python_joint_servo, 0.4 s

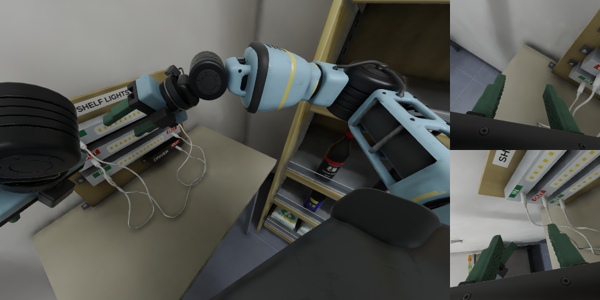R joints 124 38 -87 106 98 -34 -117, 543 14 304, 32 83 -46, 28 -55 -79, 60. L joints 154 22 -115 118 91 -100 -49, 466 183 254, 39 55 -74, 74 -67 -11, 52. Torso joints 413. Base. Camera 184 -39 505, 65 -34 -68, -47 -88 0
right.servo_j([2.160, 0.658, -1.517, 1.852, 1.713, -0.585, -2.048])
right.gripper.move(0.060)
left.servo_j([2.686, 0.389, -2.009, 2.062, 1.588, -1.747, -0.855])
left.gripper.move(0.052)
torso.move(0.413)
base.move(0.000, 0.000, 0.000)

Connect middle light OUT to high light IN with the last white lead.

finish()
